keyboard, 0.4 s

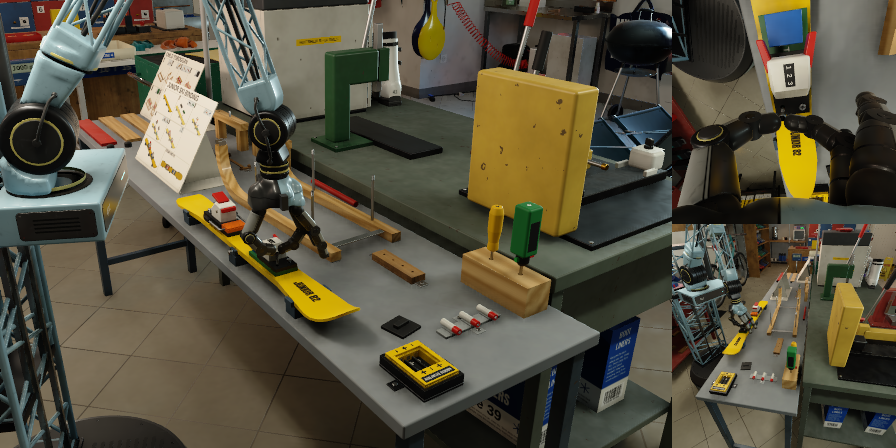R -127 626 1282, 0 100 0, 92 0 39, 3, tips 0 -16 158, 30 101 174, 0 10 161, -30 95 176. Base. Camera 722, 0 40 92, 100 0 0

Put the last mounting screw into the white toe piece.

> f6 x3
